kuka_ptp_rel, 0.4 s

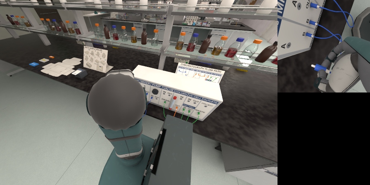R joints 57 -10 141 17 145, 294 -353 1044, 74 -52 -42, -52 -4 -86, 1, tips 18 35 106, 19 56 108, 7 45 63. Torso joints 606. Base. Head -66 46. Camera -27 100 1559, 29 -64 -72, -91 -41 0

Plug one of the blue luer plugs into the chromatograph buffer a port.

PTP_REL {A1 3.42, A2 10.93, A3 -5.26, A4 -1.23, A5 -0.47}
GRIP(0.0)
